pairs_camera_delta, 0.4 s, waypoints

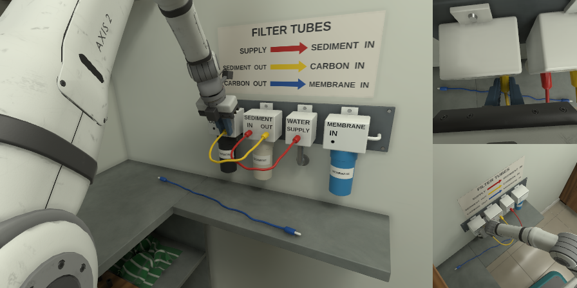R 29 -41 820, 27 69 66, 86 13 -49, 15. Camera 483, -6 -93 -35

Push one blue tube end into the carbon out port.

position x=-2 y=+0 z=-2 rotation rx=-0.1 ry=-0.1 rz=+0.0 grip=+16
